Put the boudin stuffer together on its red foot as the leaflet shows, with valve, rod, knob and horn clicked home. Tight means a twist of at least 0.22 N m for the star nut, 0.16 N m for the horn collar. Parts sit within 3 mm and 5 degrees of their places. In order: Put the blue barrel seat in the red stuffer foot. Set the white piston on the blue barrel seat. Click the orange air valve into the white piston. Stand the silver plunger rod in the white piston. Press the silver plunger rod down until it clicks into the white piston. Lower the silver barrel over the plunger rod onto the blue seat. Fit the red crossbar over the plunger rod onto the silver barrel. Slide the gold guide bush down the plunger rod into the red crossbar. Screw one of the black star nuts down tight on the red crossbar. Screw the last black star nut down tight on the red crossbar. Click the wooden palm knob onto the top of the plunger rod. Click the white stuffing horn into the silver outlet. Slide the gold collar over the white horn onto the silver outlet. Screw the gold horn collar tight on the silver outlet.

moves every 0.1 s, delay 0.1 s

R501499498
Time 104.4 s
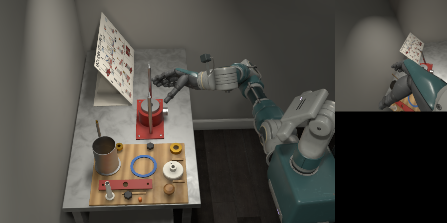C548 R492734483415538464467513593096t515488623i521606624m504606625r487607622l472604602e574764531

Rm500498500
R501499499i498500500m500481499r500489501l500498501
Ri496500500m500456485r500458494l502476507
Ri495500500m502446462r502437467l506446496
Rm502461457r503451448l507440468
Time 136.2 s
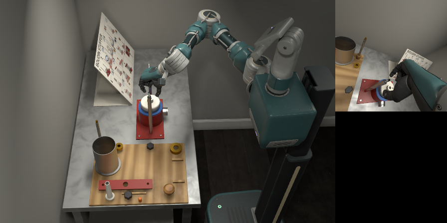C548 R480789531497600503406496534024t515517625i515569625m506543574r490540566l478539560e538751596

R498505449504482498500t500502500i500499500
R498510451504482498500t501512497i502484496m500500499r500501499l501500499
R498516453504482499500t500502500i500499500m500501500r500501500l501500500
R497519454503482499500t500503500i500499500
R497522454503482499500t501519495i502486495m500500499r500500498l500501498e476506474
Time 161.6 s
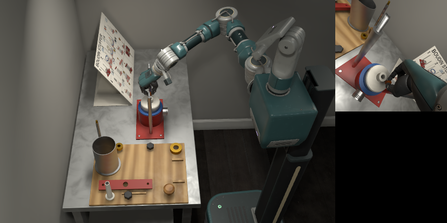C548 R479820565510598515401511488000t515535624i516556625m506545563r489543556l478542551e564754607

R501510502i503483493
R501510501
hold
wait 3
R502503500t502510497i501491497
R501499499499500500500t500499500i500499500
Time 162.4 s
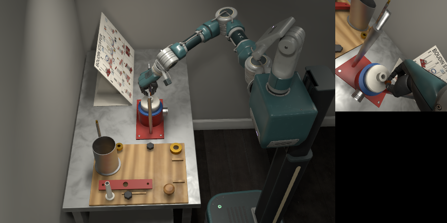C548 R478821565510598515401512488000t515535624i516556625m506545563r489543556l478542551e564755607

R501498499i500501500
R502499499500500501500t500499500i500501500
R502499499t500499500i500502500
Rt500497500i500502500
Rt500492500i499509499m500500502r500500503l501498502
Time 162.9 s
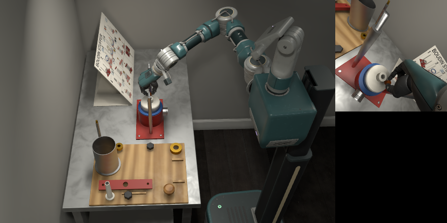C548 R478821565509599514401511488004t514533624i516559625m506545563r489543556l478542551e565754607

Rt500494501i499509500m500499507r500499504l500499503
Ri499506500m500500505r500498507l501498505
Rm500500502l500499504
R501497499t501500500m500500502r500501503l500500502
R500488498r500500502l500500502
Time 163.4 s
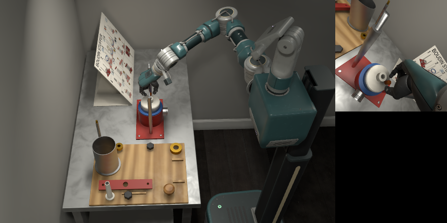C548 R478821565509599514401511488015t514526625i515567625m506544568r490541563l478539557e565754607

R498478496m500500502r500500502
R491470488498502501500m500500502r500499502l501500502
R483468479496505502500m500500502
R475472472493510503500m500500502l501500501
R473479470491513504500m500500502
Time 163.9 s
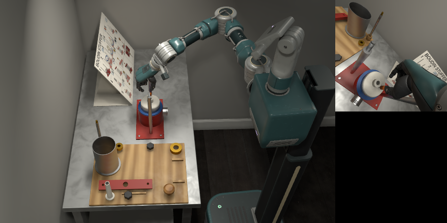C548 R473808559508599509401509493014t515526625i515567625m507544572r490540566l479540559e558754605

R474484472490514505500m500500502
R477486474490514505500
R479489475490514505500
R480490476490514505500
R480491476489514505500
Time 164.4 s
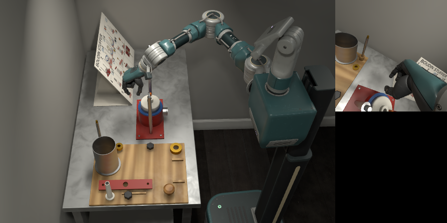C548 R459801544500600490402501517014t515526625i515567625m507543574r490540566l479539559e545755600

R480492476489514505500
R480493476490514505500
R480493476490514505500e479490488
R479495474490514505500
R478494474490514506500
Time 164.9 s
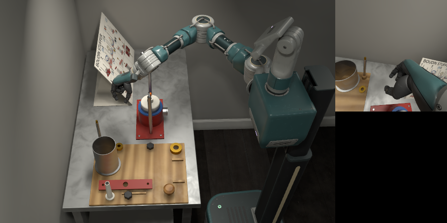C548 R447797532486595473409499542014t515526625i515567625m507543574r490540566l479539559e533753593

R476499471490514505500
R474500469490514505500
R472505466491512504500
R472510467493509503500
R479517475496505502500e480509476
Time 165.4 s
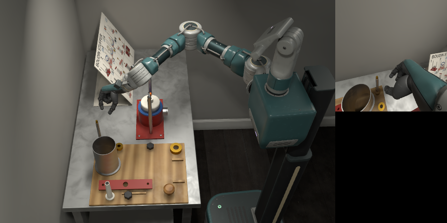C548 R432798515471588462422501562014t515526625i515567625m507543574r490540566l479539559e519758579

R487520484e488509484
R495520493e494508491
R499516498
R502509499
R502503499
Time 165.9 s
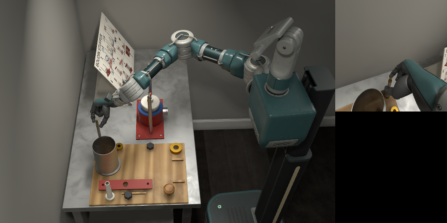C548 R427807510469587461424502564014t515526625i515567625m507543574r490540566l479539559e516761575

hold
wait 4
R501498500
hold
hold
hold
